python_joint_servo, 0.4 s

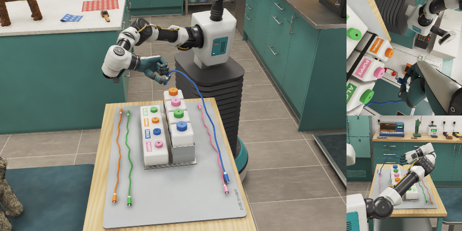R joints -26 124 50 18 108 -8, 521 -437 1101, 66 59 -46, -69 71 -8, 2, tips 18 34 107, 18 56 109, 7 45 63, -10 43 56, -22 41 51. Torso joints 186. Base. Camera 1633 -818 1741, -78 28 -57, 35 94 -3
arm.servo_j([-0.454, 2.166, 0.867, 0.308, 1.893, -0.136])
arm.gripper.move(0.002)
arm.move_thumb(0.018, 0.034, 0.107)
arm.move_index(0.018, 0.056, 0.109)
arm.move_middle(0.007, 0.045, 0.063)
arm.move_ring(-0.010, 0.043, 0.056)
arm.move_little(-0.022, 0.041, 0.051)
torso.move(0.186)
base.move(0.000, 0.000, 0.000)

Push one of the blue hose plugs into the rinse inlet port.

arm.gripper.move(0.000)
arm.move_thumb(0.022, 0.058, 0.091)
arm.move_index(0.026, 0.028, 0.085)
arm.move_ring(-0.011, 0.042, 0.056)
arm.move_little(-0.021, 0.040, 0.052)
base.move(-0.031, -0.072, 0.102)
